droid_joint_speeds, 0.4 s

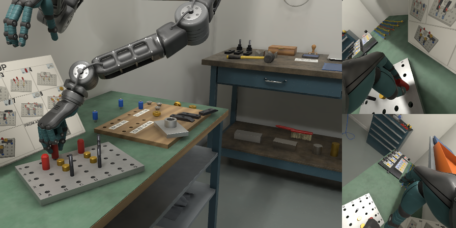R joints 47 7 -38 89 12 -93 37, 634 -48 370, 0 0 -100, 100 0 0, 96, tips 15 -12 123, 21 106 124, 4 106 125, -13 107 122. L joints 48 1 -84 52 20 -43 56, 580 -80 57, 0 0 -100, -95 32 0, 6, tips 15 -32 124, 15 -61 125, 7 -45 62, -10 -43 56. Torso joints 553. Base. Camera 1303 565 471, -88 -35 -32, -38 93 1

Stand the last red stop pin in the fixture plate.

[0.00, 0.00, 0.00, 0.00, 0.00, 0.00, 0.00, 0.00, 0.000, 0.000, 0.000, 0.000, 0.000, 0.000, 0.000, 0.000, 0.000, 0.000, 0.000, 0.000, -0.02, -0.04, 0.00, -0.09, -0.01, 0.06, -0.01, 1.00, 0.000, 0.000, 0.000, 0.000, 0.000, 0.000, 0.000, 0.000, 0.000, 0.000, 0.000, 0.000, 0.000, 0.000, 0.000, 0.000]
